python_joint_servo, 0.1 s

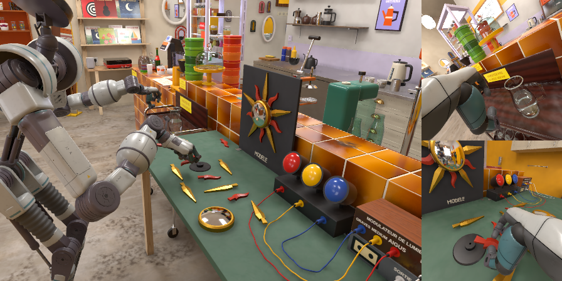R joints 56 23 -60 117 -5 -98 107, 658 27 57, 33 30 -89, 76 -65 7, 10, tips 25 36 133, 27 77 136, 9 55 81. L joints -8 45 37 124 8 -74 58, 475 715 147, 23 28 -93, -52 -78 -36, 18, tips 24 -31 133, 25 -85 135, 9 -54 93. Torso joints 481. Base. Camera 572 -1304 707, 12 92 -38, 99 -12 2
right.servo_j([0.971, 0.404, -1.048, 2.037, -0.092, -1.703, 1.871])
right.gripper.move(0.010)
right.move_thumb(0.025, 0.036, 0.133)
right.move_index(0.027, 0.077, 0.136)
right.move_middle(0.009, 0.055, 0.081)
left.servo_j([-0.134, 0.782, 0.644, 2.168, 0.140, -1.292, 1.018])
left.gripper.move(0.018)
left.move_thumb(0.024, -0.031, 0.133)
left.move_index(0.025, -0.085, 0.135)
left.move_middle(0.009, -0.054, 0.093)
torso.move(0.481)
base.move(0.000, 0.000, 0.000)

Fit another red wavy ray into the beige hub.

right.servo_j([0.986, 0.338, -1.102, 2.014, -0.107, -1.693, 1.851])
right.gripper.move(0.000)
right.move_thumb(0.025, 0.040, 0.132)
right.move_index(0.027, 0.073, 0.134)
left.servo_j([-0.135, 0.782, 0.646, 2.168, 0.142, -1.290, 1.018])
left.move_middle(0.009, -0.054, 0.092)
